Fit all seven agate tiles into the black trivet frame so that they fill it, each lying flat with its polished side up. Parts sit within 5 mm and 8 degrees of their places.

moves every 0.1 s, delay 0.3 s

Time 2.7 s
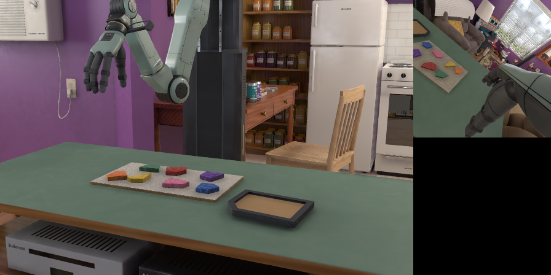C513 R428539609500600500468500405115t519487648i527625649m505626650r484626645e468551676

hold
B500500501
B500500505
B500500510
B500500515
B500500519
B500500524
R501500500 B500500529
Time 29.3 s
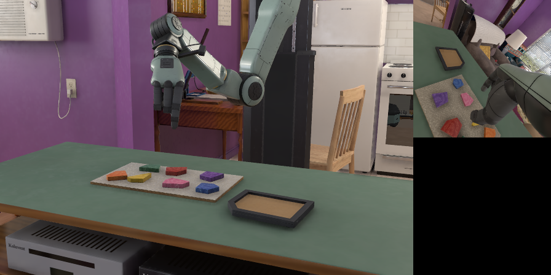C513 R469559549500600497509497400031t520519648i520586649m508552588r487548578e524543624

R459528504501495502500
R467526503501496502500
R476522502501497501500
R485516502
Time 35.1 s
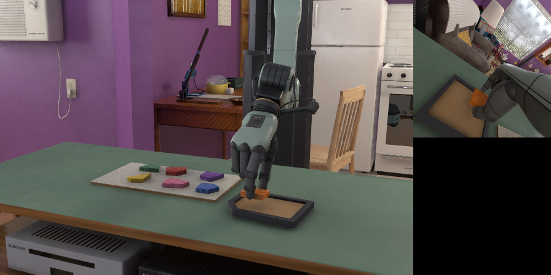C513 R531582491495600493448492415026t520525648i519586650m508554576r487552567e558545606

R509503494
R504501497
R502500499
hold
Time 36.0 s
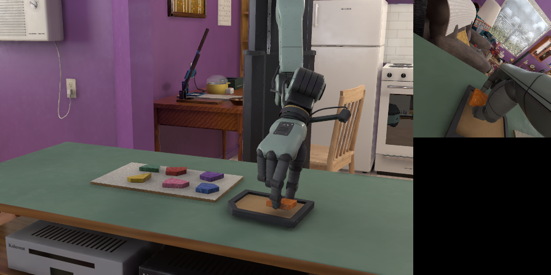C513 R539584485495600493444491418026t520525648i519586650m508554576r487552567e562543602

hold
R500500498500499501500
R501501497
R501503498
R500506499
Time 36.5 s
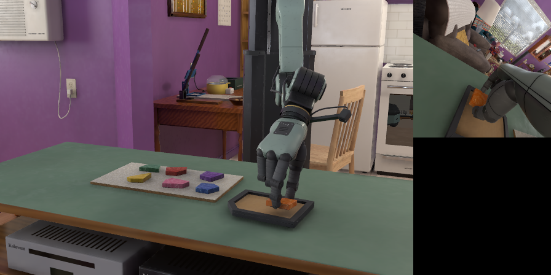C513 R539584485495600493444491418026t520525648i519586650m508554576r487552567e562542602

R500507500
R500507500
R500505500
R500502500
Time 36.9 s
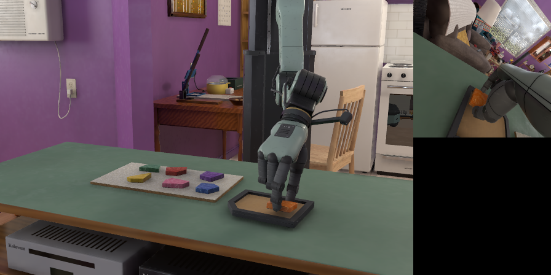C513 R539586484494600493444491417026t520525648i519586650m508554576r487552567e562542601

hold
R500500500
hold
hold
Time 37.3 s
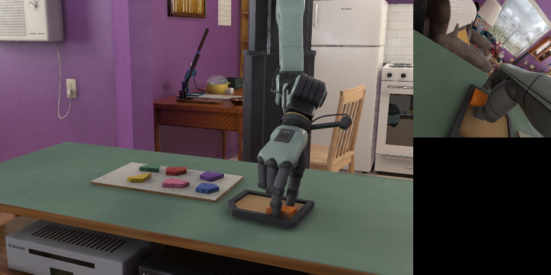C513 R539588484494600493444491417027t520525648i519587650m508554576r487552567e562542601

Rt500506499i501495499
Rt500499500i500499500
Ri500501500
R500499500t500499500
R500496500i500501500
R499491501t500499500i500501500
R495487507500499500500t500496500i500504500m500500501r500499501
R489485515500497500500i500504500m500499506r500498506
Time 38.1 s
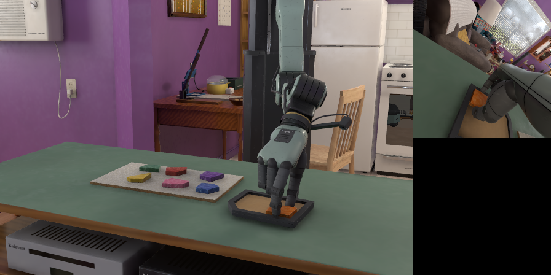C513 R539587484494600493444491417028t520523648i519588650m508554576r487552567e562542601

R479486526501495499500i500503500m500498509r500497508
R470488536501494499500m500499509r500497508
R465491542502493499500m500500507r500499506
R463494545502492499500r500500504
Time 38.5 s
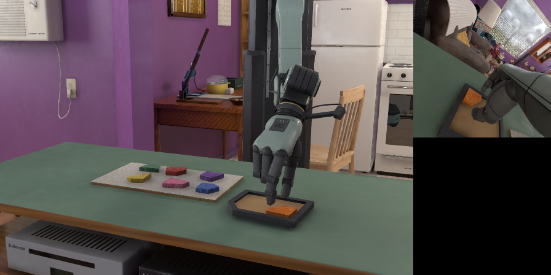C513 R534581491494600493448491415033t520520648i519592650m508552582r487550573e560545606

R463497546502492499500
R463499546502492499500m500500501
R463499545502492499500
R462500546503492499500
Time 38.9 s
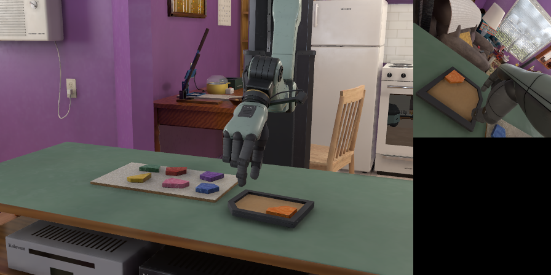C513 R519578510496600494458493410034t520520648i519592650m508552589r487549579e555550620

R462502546503493499500
R463503546502493499500
R463504546502493499500
R463504545502493499500
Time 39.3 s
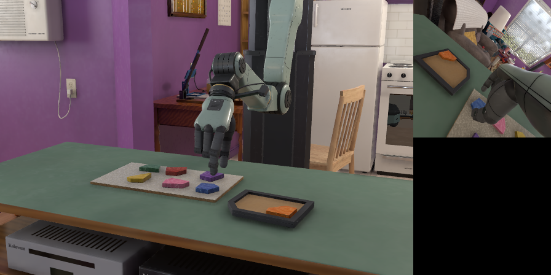C513 R502578530498600496469496405034t520520648i519592650m508552589r487549579e551553630

R465505542503493500500
R469506538503494500500
R475506531502496500500
R482506523501497500500
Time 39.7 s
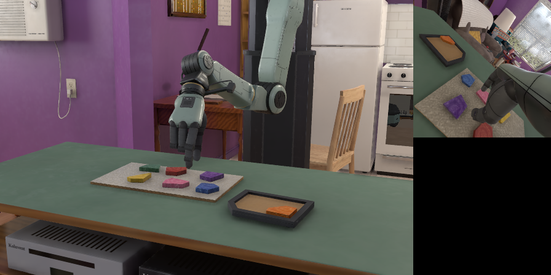C513 R485580551499600498481498402034t520520648i519592650m508552589r487549579e547553636

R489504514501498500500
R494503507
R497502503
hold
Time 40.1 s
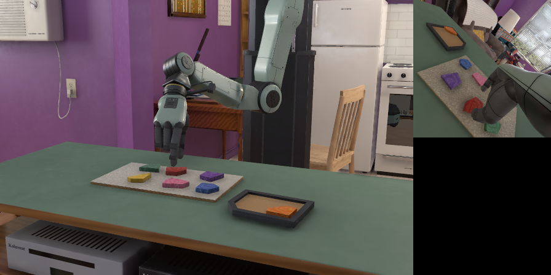C513 R478582560500600499485499401034t520520648i519592650m508552589r487549579e544553638

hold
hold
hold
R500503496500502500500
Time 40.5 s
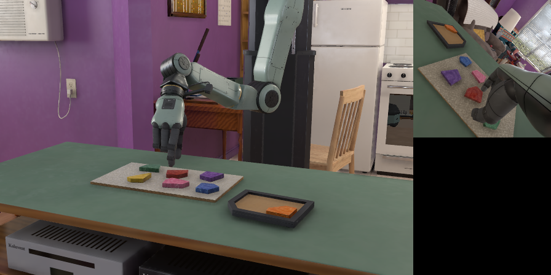C513 R477583561500600500485500401034t520520648i519592650m508552589r487549579e544553638

R501506493500503500500
R502509495
R501511498
R501511500
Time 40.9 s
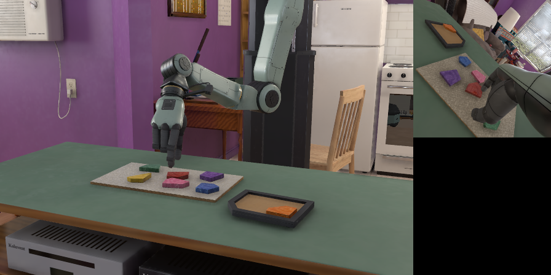C513 R478584559500600500483500402034t520520648i519592650m508552589r487549579e545553638

R500510501
R500509501
R501510501i500502500
Ri500502501
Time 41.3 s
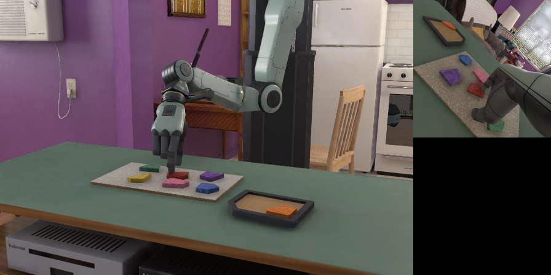C513 R478587559499600499482499402033t520520648i519592649m508552589r487549579e545553638

hold
hold
R500505501t500496500i500507501
R500501500t500495500i500510501
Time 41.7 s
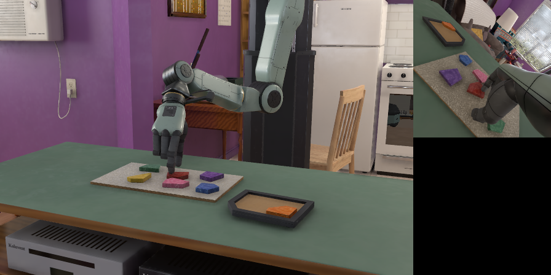C513 R478587559499600497482497402033t520520648i519591650m508552589r487549579e546553639

R500496498503495499500i500510500
R500492496503489499500i500509500
R499491493502482500500i500501499
R500493491501476499500i500497500
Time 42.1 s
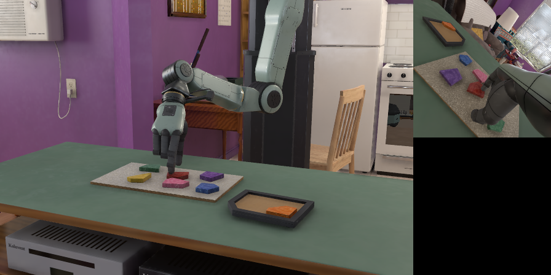C513 R478586559500600499485499401042t520515648i519600650m508552589r487549579e545553638

R500496491501472499500i500496500
R499498490501470499500i500497500
R499500490501471499500
R500501491501474499500
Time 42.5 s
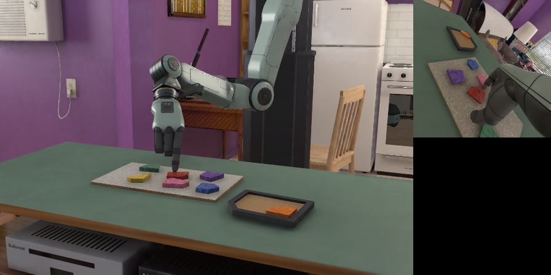C513 R478584555500600501519501402042t520514648i519599650m508552589r487549579e535549631

R500501493500480499500
R500501494500485499500
R500502496500491500500
R500502498500495500500
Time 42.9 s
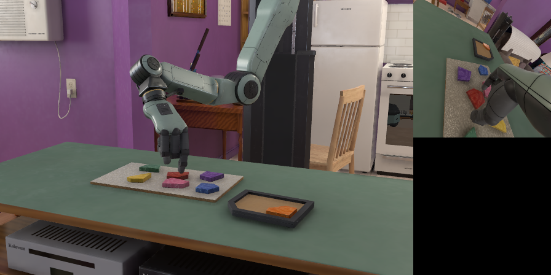C513 R478584551501600502557502418042t520514648i519598650m508552589r487549579e524542623

hold
hold
R500501500
hold
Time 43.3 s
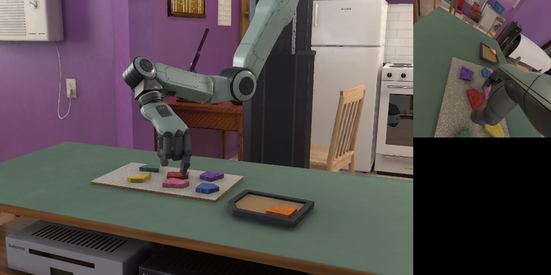C513 R478585550501600502563502423042t520514648i519598650m508552589r487549579e522540620

hold
hold
R500506499499500500500
R500512499498499500500
R500514500
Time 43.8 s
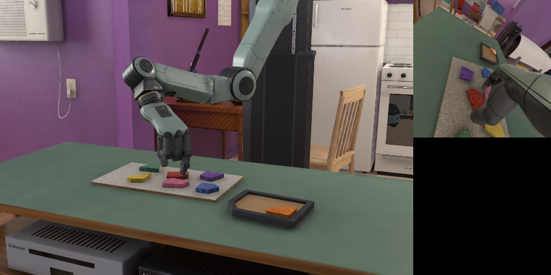C513 R478585550501600503563502422042t520514648i519598650m508552589r487549579e522540620

R500513500
R500508500
R500507501500501501500
hold
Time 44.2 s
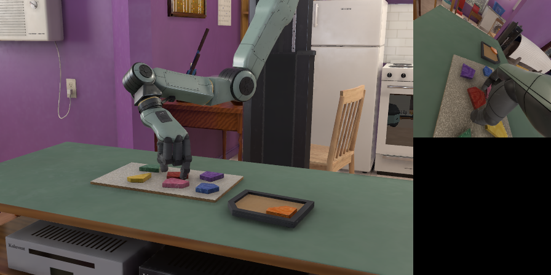C513 R477590550501600501564500423042t520514648i519598650m508552589r487549579e522541621

R500507500
R500507500501500500500
hold
hold
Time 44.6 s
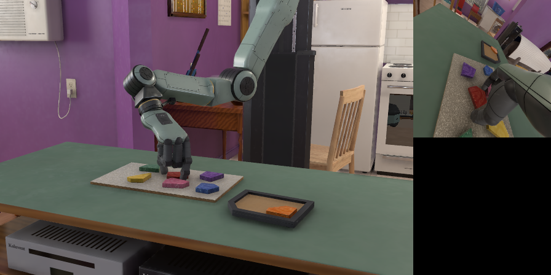C513 R477590550500600500564500423041t519515648i520598650m508552589r487549579e522541621

Rt500503500i500497500
Rt500505500i500495500
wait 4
Rt500503500i500497500
Rt500507500i500492500m500500498r500500498
Rt501512499i501488499m500500496r500500496
hold
R500504500t500511499i501489499m500500496r500500497
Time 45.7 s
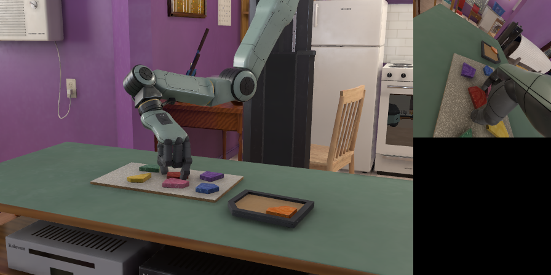C513 R478590550500600500564500423040t519515648i520597650m508552589r487549579e522541621

R501500500t500510499i501490499m500500496r500500497
R504494498501503500500
R510487493500508500500t501510499i501490499m500500496r500501497
R518484487500516501500
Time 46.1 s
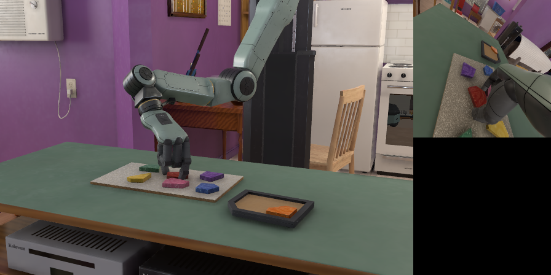C513 R477590550500600500564500423032t520521648i520592649m508552584r487549575e522541621

R527486480501525501500m500500496r500501497
R532490476502530501500
R533494474501530501500m500501498r500501497
R533496475500530501500
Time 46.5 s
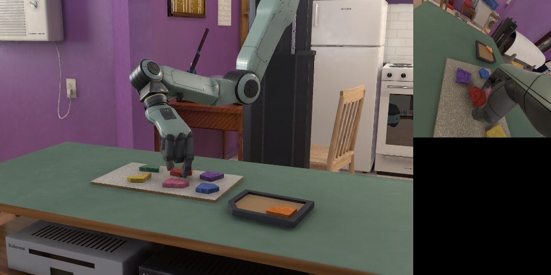C513 R483585546500600501548501413032t520521648i519591649m508552579r487550571e531545623

R532497476500529500500m500502499r500501498
R531497476501528500500
R531498476501527500500
R530499477500527500500
